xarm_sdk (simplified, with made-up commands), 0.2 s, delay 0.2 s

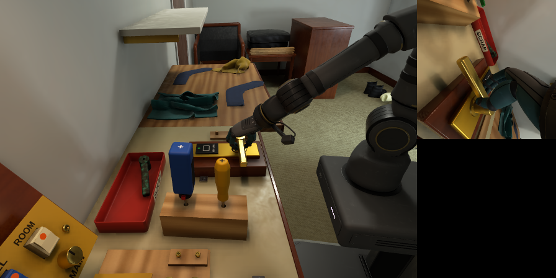R 431 9 94, 7 -40 -92, 99 13 2, 15, tips 13 24 104, 20 52 105, 6 52 105. Base. Camera 413 595 487, 16 -83 -53, -99 -17 -3
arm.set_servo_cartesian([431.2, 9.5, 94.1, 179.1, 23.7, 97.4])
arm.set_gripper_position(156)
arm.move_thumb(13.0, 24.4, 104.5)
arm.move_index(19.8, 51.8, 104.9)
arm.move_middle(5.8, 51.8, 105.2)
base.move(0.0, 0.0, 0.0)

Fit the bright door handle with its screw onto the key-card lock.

arm.set_servo_cartesian([430.7, 10.3, 92.5, 179.0, 23.6, 97.3])
arm.set_gripper_position(206)
arm.move_thumb(13.1, 21.7, 104.6)
arm.move_index(19.9, 54.7, 105.4)
arm.move_middle(5.7, 54.7, 105.6)
base.move(-0.1, -0.1, 0.0)
